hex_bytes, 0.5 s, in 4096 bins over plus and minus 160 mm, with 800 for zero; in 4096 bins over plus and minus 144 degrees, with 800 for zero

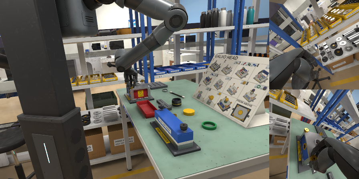R -48 269 1021, -1 100 -1, 44 1 90, 16, tips 17 30 123, 25 63 124, 6 64 124, -14 42 57. L -592 288 1116, 1 100 0, 46 -1 -89, 12, tips 16 -32 123, 25 -61 124, 6 -61 125, -13 -40 67. Base. Camera 377, -2 28 96, 100 8 0

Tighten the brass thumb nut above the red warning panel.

7FA8017FC8057FE97FFA97FB7C081C80081D80A80081B804800800800800800800800800800DEF800800800800800800800800800800800800800800800
